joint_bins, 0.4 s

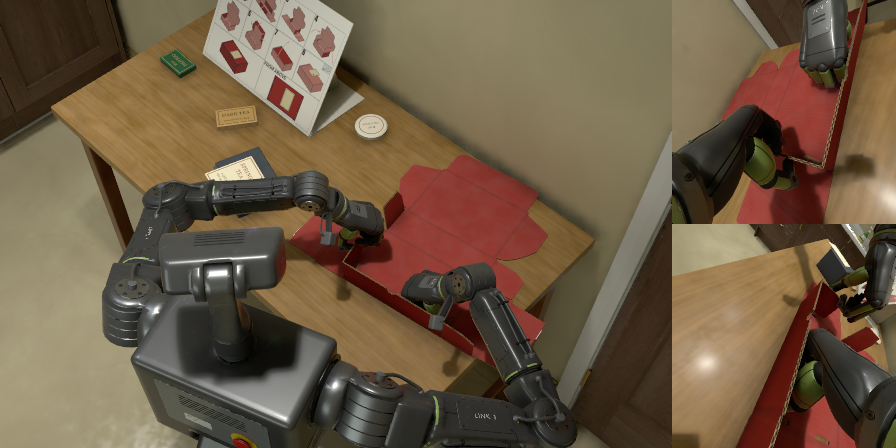R joints 45 58 -51 114 88 -68 -35, 395 -185 -3, 1 -4 -100, 19 98 -4, 4, tips 17 19 106, 19 32 83, 6 43 74, -10 40 66, -22 39 60. L joints 69 25 -71 100 64 -65 14, 476 -29 45, 0 -2 -100, -54 84 -2, 6, tips 16 -17 106, 19 -32 82, 6 -44 74, -10 -40 66, -21 -39 60. Torso joints 325. Base. Camera -481 -414 1497, 54 26 -80, 41 -91 -1

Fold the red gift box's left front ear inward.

128 128 128 128 128 128 128 15 128 128 128 128 128 128 128 128 128 128 128 128 128 128 128 142 91 117 103 136 93 141 13 128 128 128 128 128 131 128 128 128 128 128 128 128 128 128 128 128 128 128
